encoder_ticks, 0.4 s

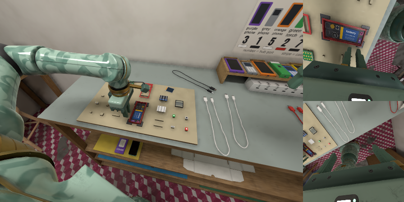R joints 143 38 -105 96 -98 121 -165, 471 -190 297, 0 0 -100, 0 -100 0, 110. L joints 105 67 -99 133 119 -102 23, 384 269 51, 0 -1 -100, -96 -28 0, 15. Torso joints 254. Base. Head 28 47. Camera 173 38 438, 60 32 -73, 47 -88 0
3674,2481,849,3146,930,3424,169,110,3243,2815,921,3558,3399,890,2309,15,254,0,0,2048,2367,2582

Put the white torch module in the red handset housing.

3674,2481,849,3146,929,3424,169,110,3225,2979,945,3509,3410,869,2107,15,254,0,0,2048,2366,2582
